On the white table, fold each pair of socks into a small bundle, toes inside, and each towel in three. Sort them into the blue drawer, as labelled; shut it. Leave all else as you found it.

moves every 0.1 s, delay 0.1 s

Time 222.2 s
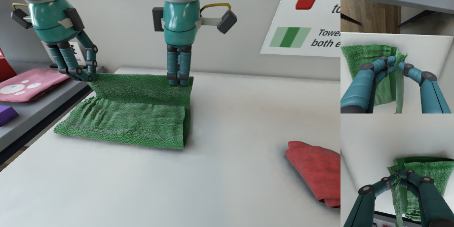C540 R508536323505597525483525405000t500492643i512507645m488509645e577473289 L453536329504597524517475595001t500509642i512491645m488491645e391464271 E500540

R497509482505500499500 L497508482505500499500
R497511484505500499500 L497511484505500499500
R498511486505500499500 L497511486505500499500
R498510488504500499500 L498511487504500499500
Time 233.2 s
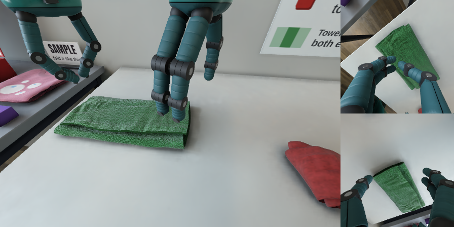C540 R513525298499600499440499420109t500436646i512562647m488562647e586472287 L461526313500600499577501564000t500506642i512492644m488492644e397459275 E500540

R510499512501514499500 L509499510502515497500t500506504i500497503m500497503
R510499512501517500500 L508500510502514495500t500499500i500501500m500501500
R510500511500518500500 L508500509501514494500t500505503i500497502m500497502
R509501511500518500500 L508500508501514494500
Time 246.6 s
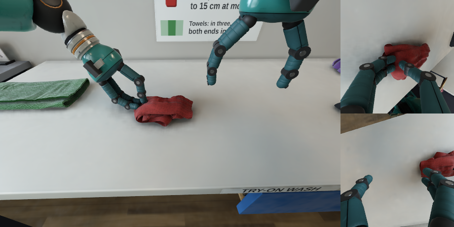C540 R538528311500600501401500516110t500436646i512563647m488563647e605472278 L483550324561579490578438487006t500512646i512489647m488489646e400491272 E500540

hold
R502500499 L499500500t500505500i500488502m500493501
R508499498 L498493500t500513500i500478501m500483501
R514497496 L498486500t500521499i500467499m500471499
R517497494 L498483500t500526499i500461496m500468498
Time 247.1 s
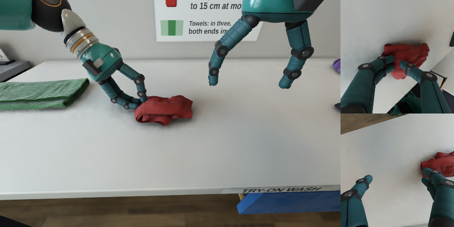C540 R541528310500600500401500516110t500436646i512563647m488563647e608472276 L483548324561579490578438487024t500519646i512478648m488480647e399490272 E500540

R519497494500499500500 L500482500500500502500t500528500i500465496m500473499
R520497494499498500500 L502483500501500507500t500527500i500478499m500476500
R520497493499497500500 L504483500502500513500t500528500i500486501m500481500
R521498492500495500500 L507484499502501516500t500528499i500487502m500476500
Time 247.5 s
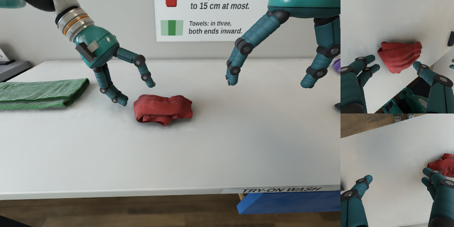C540 R549526307500600500401500515110t500436646i512563647m488563647e615470271 L483541324555583491582444487092t500552646i512440645m488447647e400483275 E500540

R521498492500495499500 L510484499503500517500t500519500i500491502
R521498492500495499500 L513486498503500518500t500509500i500493501
R519497492500495500500 L516487497503500518500t500503500i500496500
R517498493499496500500 L518490496502500516500
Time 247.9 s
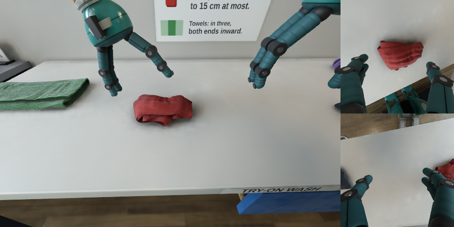C540 R559525303500600500400500506110t500436646i512563647m488563647e622468264 L488534323528596495594471484127t500575646i512428647m488426646e410472282 E500540

R514499494499496500500 L518492496502500515500
R511499495500497500500 L517494497502500514500
R509499496500497500500 L517496497502500512500
R507500496500497500500 L516498497502500510500
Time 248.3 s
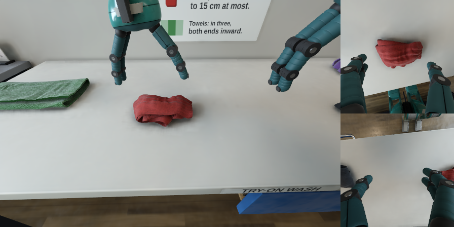C540 R563524301500600500400500502110t500436646i512563647m488563647e626466260 L494531321510599498598490484127t500576646i512426647m488426646e423467287 E500540

R505500496500498500500 L514499497502500509500
L508500498
hold
hold
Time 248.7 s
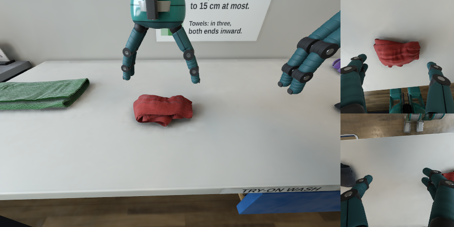C540 R565524300500600500400500499110t500436646i512563647m488563647e627466259 L498531321500600500599500484127t500576646i512426647m488426647e430465289 E500540

L500500500
Li500499500
Lt500505497i500494497m500495497
Lt500514491i500485492m500485492
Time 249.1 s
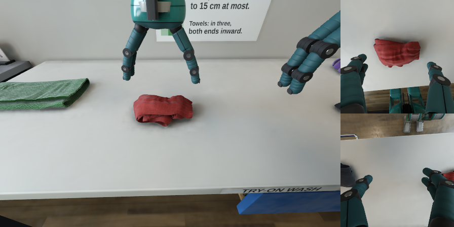C540 R565524300500600500400500499110t500436646i512563647m488563647e627466259 L498531320500600500599500484127t500576646i512426646m488426646e430465289 E500540

Lt500523484i500477486m500476486
Lt500523482i500477484m500476484
Lt500515487i500484488
hold
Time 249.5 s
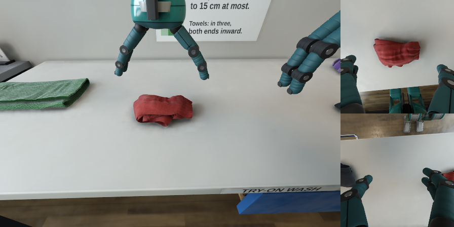C540 R565524300500600500400500499110t500436646i512563647m488563647e627466259 L498531320500600500599500484127t500599630i512403633m488403633e430465289 E500540

hold
Lt500500499
L500503500t500495505i500506504m500506504
L500515500t500495505
